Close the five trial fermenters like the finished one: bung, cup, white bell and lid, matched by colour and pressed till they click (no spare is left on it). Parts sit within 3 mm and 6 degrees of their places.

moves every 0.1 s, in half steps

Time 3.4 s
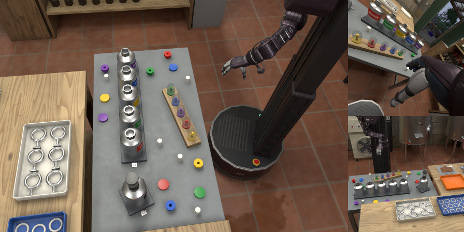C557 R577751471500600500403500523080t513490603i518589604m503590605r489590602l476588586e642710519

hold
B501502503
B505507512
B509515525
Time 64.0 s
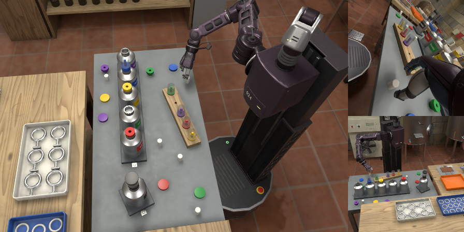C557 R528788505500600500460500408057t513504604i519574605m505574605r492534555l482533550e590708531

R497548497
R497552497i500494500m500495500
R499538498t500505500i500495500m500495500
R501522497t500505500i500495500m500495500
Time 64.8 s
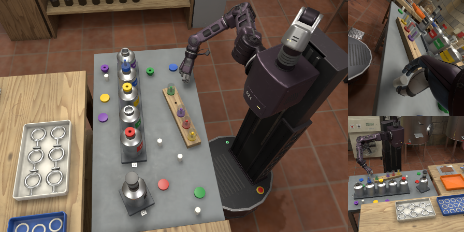C557 R528798505500600500460500408033t513516604i520561605m505562605r492534555l482533550e587714530

Rt500504500i500496500m500495500
Rt500504500i500496500m500495500
Rt500504500i500496500m500495500
Rt500504500i500496500m500495500
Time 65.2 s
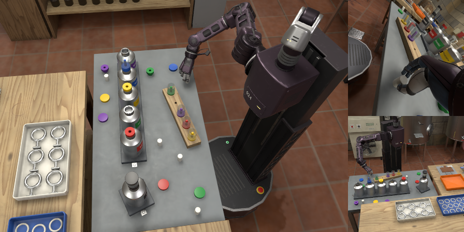C557 R528798505500600500460500408023t513520604i520556605m505556605r492534555l482533550e587714530

Rt500504500i500496500m500495500
Rt500504500i500496500m500495500
Rt500499500i500495500m500500499
Rt500504499i500499500m500499499
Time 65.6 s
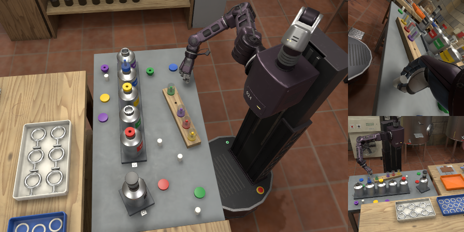C557 R528798505500600500460500408018t513521605i520552606m505552606r492534555l482533550e587714530

Rt500509498i499498499m500497499r500500499l500500499
Rt501513497i499498499m500495499r500500497l500500498
R498486496t501509498
R497462497502504499500t501509498i499495499m500494498l501500498
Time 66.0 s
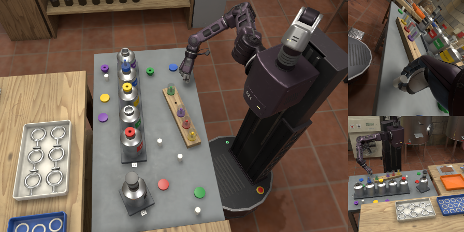C557 R528797505500600500460500408016t513523604i520553606m506552606r492534553l482533548e587714530

R489434496502510499500r500500498l501500498
R477410493500516500500t500509498r500500498
R464400488500520500500t500510497i499495498r500500498l500500498
R450400488500522500500t500512497i499494498m499494497r500500498l500500498
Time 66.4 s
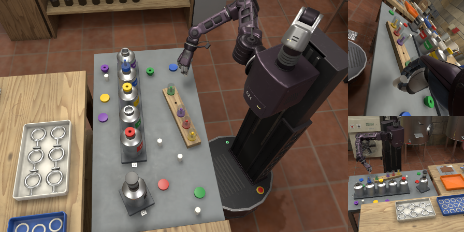C557 R524781504500600500451500413016t513523604i520552606m506552605r492534551l483533546e589703532

R440404486500524500500m499493497r500500498
R431408484500528500500r500501498l500501498
R425414482500530500500r500501498
R420420480500530500500
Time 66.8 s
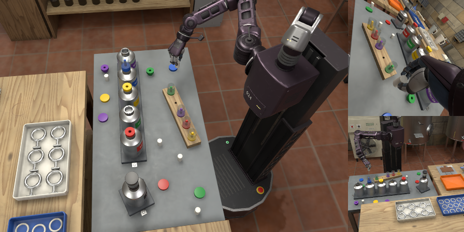C557 R511762501501600501435501424016t513523604i520552605m505551605r492535548l482534544e583693533

R416426480500530500500
R414430480500530500500
R409434480501532502500e437490498
R407440479501530502500
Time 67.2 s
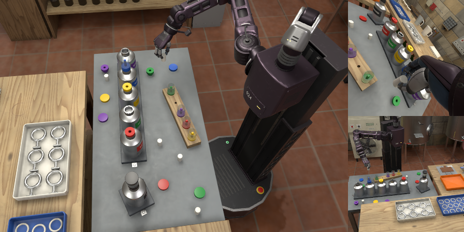C557 R493747498501600501421501439016t513523604i520552605m505551605r492535548l482534543e571688533

R404446478499530503500
R401452476498530501500
R398456475500528500500
R396462475501526502500
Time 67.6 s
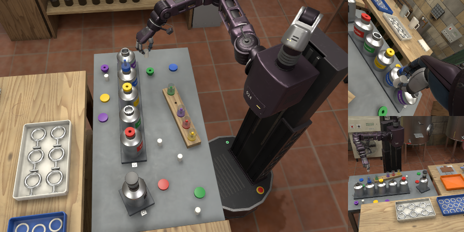C557 R472737493501600500410501456016t513523604i520552605m505551605r492535548l482534543e554689530

R400474478501522502500
R409484480501518502500
R428496483501514502500
R450506488503510501500
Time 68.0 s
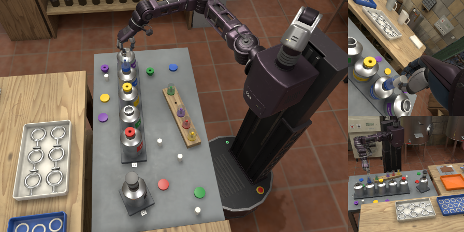C557 R454733489500600499405500469016t513523604i520552605m505551605r492535548l482534543e537694523

R472510493
R490504498501502502500
hold
hold
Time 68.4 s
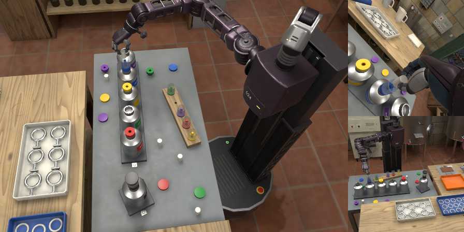C557 R450734489500600500404500471016t513523604i520552605m505551605r492535548l482534543e534695521

R503500497
R501500497
hold
hold
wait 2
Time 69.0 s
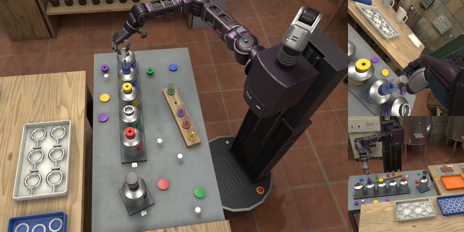C557 R450735489500600500404500471016t513523604i520552605m505551605r492535548l482534543e534695521

Rt499512496r500501499l500501499
R504498498
hold
hold
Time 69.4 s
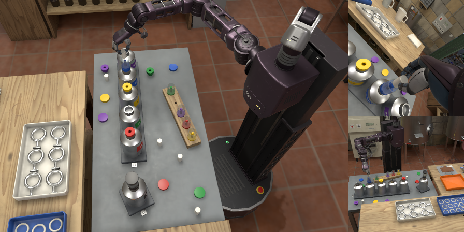C557 R450734489500600500404500471016t512523604i520552605m505551605r492536547l482535542e534695521

hold
R502508499
R503520501
R503532501
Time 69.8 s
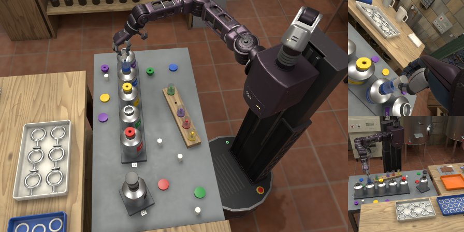C557 R450737489500600500404500471016t512523604i520552605m505551605r492536547l482535542e534695521

R502538499
R501534497
R501526497
R504516498
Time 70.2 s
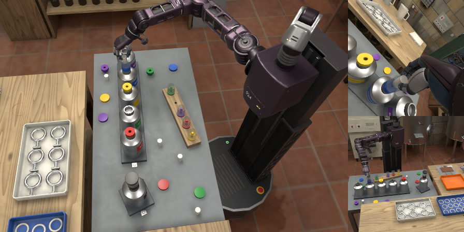C557 R450744489500600500404500471016t512523604i520552605m505551605r492536547l482535542e534695521

hold
Rt501512497
hold
hold
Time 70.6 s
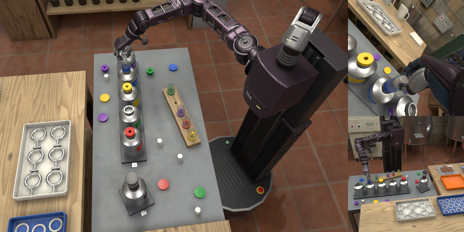C557 R451744489500600500404500471016t512523604i520552605m505551605r492536547l482535542e534695521

Rt500506499i500497499m500497499
R501498497t499500500i500500501m500499500
Rt500498500i500502500m500502500
Rt500496500i500505500m500504500
